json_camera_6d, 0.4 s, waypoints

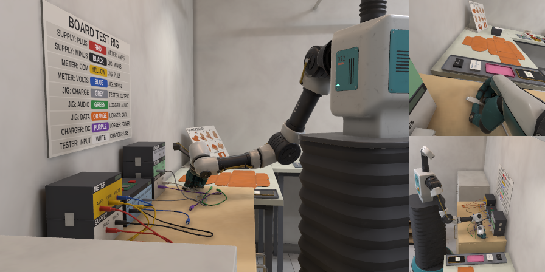R -71 221 1398, -41 88 23, 36 -7 93, 3, tips 18 33 106, 19 59 108, 6 43 74, -10 40 66, -21 39 60. Base. Camera 1198, -1 -100 -8
{"arm": {"position": [-0.071, 0.221, 1.398], "rotation": [-0.838, -0.462, 0.291, 0.364, -0.074, 0.928], "gripper": 0.003, "thumb": [0.018, 0.033, 0.106], "index": [0.019, 0.059, 0.108], "middle": [0.006, 0.043, 0.074], "ring": [-0.010, 0.040, 0.066], "little": [-0.021, 0.039, 0.060]}, "base": [0.000, 0.000, 0.000]}

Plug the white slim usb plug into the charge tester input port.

{"arm": {"position": [-0.071, 0.223, 1.398], "rotation": [-0.839, -0.459, 0.291, 0.363, -0.074, 0.929], "gripper": 0.000, "thumb": [0.018, 0.041, 0.102], "index": [0.019, 0.052, 0.103], "middle": [0.006, 0.043, 0.071], "ring": [-0.010, 0.040, 0.063], "little": [-0.020, 0.039, 0.057]}, "base": [0.000, 0.000, 0.000]}
